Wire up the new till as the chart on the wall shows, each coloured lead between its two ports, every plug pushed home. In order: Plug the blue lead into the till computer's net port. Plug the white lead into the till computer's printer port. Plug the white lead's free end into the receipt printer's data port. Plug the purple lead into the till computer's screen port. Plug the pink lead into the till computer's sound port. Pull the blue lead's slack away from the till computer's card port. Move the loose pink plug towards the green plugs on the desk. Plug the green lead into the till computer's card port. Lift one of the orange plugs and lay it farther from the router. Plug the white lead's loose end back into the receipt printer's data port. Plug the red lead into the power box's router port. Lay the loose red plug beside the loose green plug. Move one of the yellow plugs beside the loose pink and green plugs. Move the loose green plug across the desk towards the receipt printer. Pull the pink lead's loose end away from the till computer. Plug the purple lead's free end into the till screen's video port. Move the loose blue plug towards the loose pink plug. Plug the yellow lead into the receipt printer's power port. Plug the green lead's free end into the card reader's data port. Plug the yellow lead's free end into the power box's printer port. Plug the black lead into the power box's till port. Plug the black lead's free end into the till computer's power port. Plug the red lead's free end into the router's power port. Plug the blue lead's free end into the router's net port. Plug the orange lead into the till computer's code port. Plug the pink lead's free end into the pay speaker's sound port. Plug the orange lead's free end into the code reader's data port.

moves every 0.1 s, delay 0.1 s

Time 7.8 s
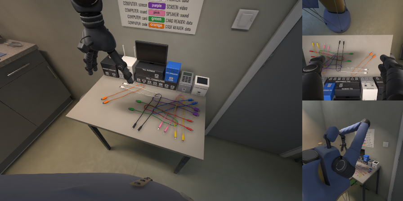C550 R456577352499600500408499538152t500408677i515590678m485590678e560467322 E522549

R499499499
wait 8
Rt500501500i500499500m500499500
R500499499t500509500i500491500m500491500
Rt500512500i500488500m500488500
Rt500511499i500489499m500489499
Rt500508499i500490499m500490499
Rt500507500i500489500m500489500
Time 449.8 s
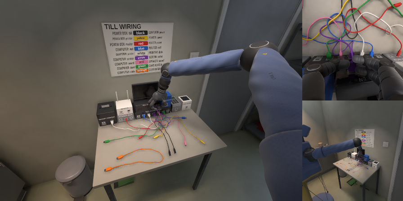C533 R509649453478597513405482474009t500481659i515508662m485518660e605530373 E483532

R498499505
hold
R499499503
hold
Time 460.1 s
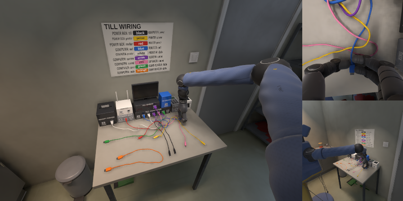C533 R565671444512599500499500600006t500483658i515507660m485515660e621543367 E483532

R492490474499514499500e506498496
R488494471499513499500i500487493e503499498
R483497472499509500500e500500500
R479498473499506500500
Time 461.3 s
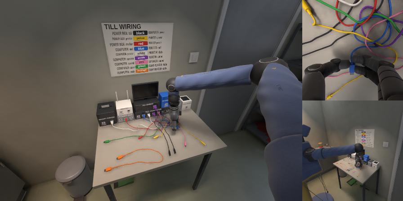C533 R542671419512599497523500597005t500483659i515507661m485515660e616544370 E483532

R496507497
R499504498
hold
R499499499
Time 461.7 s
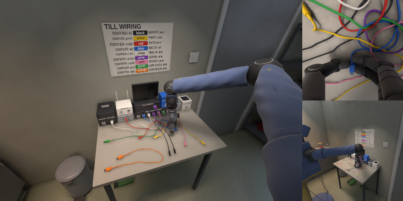C533 R541674418512599497523500597005t500483659i515507661m485515660e616546371 E483532

hold
hold
hold
hold
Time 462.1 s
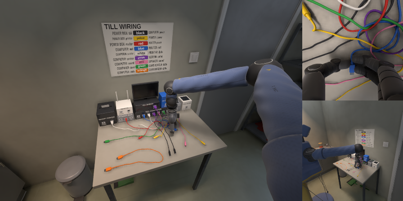C533 R540674418512599497523500597005t500483659i515507661m485515660e616546371 E483532

hold
hold
hold
hold
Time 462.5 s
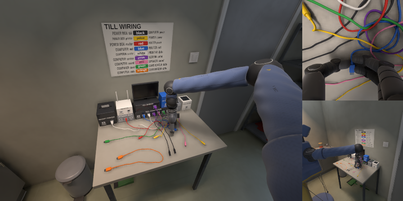C533 R540674418512599497523500597005t500483659i515507661m485515660e616546371 E483532

hold
hold
hold
hold
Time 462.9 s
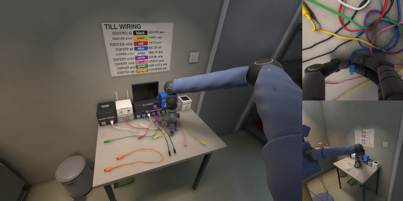C533 R540674418512599497523500597005t500483659i515507661m485515660e616546371 E483532

hold
hold
hold
Rt500515491
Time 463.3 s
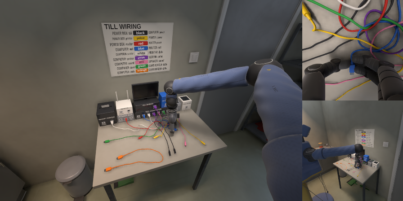C533 R540674418512599497523500597005t500483659i515507661m485515660e616546371 E483532

Rt500511493i500492494m500491495
Rt500503497i500504498m500499498
Rt500496500i500512499m500505500
Rt500495501i500513500m500505500
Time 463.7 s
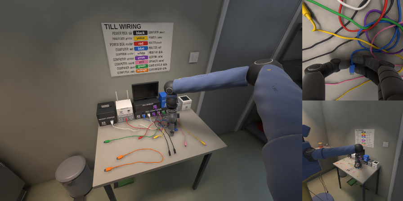C533 R540674418512599497523500597008t500483658i515510660m485516660e616546371 E483532

Rt500494501i500512500m500505500
Rt500497500i500505500m500502500
Rt500499500i500501500
hold
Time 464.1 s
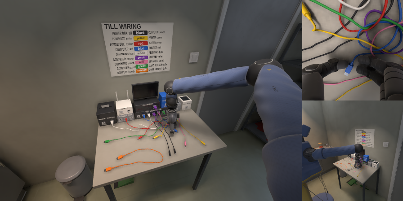C533 R540674418512599497523500597021t500477659i515522660m485521660e616546371 E483532

Rt500501500
hold
R499495499
R499492499
R500486498500499500500
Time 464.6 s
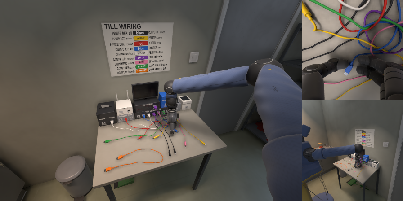C533 R540673418512599497523500597020t500478659i515521660m485521660e616545370 E483532

R501481498500496500500
R503477497500489500500i500499500m500499500e503484496
R505477495500480499500i500500501m500499500e501472495
R508478493500470499500t500502499i500498499m500498499e506472492
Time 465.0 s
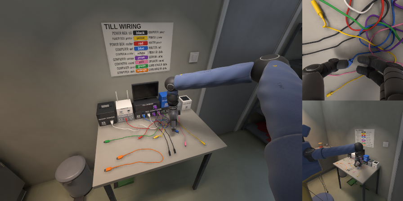C533 R542665417512599499507500600020t500478659i515521660m485520660e617537368 E483532

R510480491500462499500t500501500i500498500m500499500e513480489
R513483490500458499500t500502499i500498499m500498499e519487486
R513484490500456499500t500505498i500496499m500496499e523491484
R513486491500455499500t500500501i500500501m500500501e524493483
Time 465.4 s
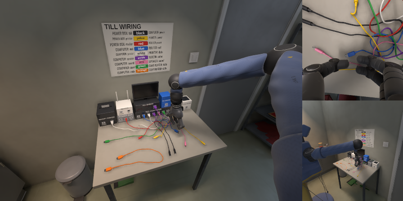C533 R547658414512599507450500587015t500481658i515518660m485518659e625530363 E483532

R512488492500455500500t500499501i500501501m500501501e526494481
R512493491500455500500
R512495491500455500500i500501500
R513497491501455500500e531506477
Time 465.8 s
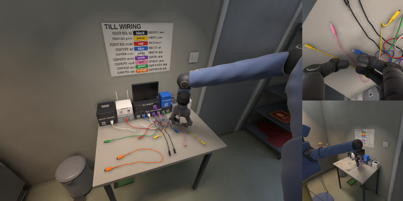C533 R552655411505599513407500537017t500480659i515519660m485519660e636529354 E483532

R512498491501455500500e529506477
R512498491501455500500e528507477
R512498492501457500500e526509478
R512499492501457501500e524510478
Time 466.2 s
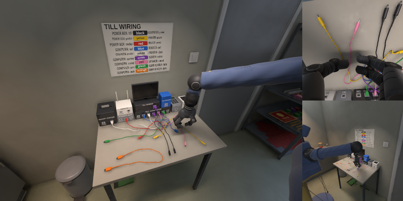C533 R557655408496599515403500474017t500480659i515519660m485519660e647531345 E483532

R512498492500457501500e522509479
R511498493500458501500e520509481
R511498493501458501500e516508484
R511498493501457501500e512506487
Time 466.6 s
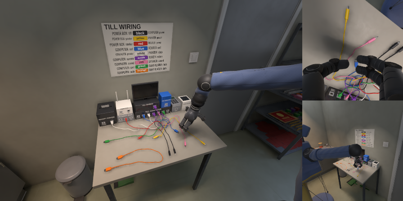C533 R562655405487599510437500422017t500480659i515519660m485519660e655534336 E483532

R511497493500456501500e508504491
R511498493500456501500e505502494
R511498493500457501500e505506496
R511498493500456501500e503509499
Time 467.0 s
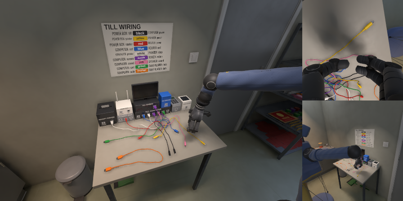C533 R566655402482598500497500400017t500480659i515519660m485519660e658535333 E483532

R511499493500457501500e499509503
R510498493500457501500e496508506
R510498492500457500500
R510498492500456500500
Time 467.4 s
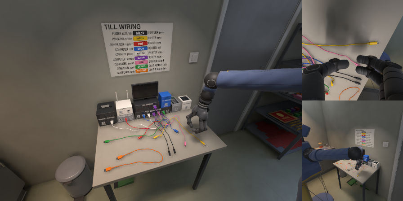C533 R571654399484598490557500418017t500480659i515519660m485519660e658537334 E483532

R511498492499455500500
R511498493499455500500e485488514
R510498492499455500500e485486513
R511497492499455500500e487487511
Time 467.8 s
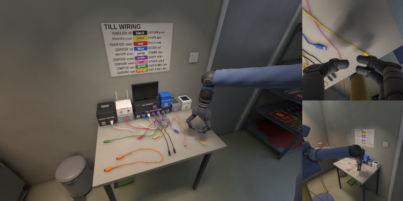C533 R576654396494598481595500470017t500480659i515519660m485519660e653533339 E483532

R514496490499455500500e491490507
R515495489499458500500e494491504
R515494489499462499500e497491501
R511494491500471499500e499493499
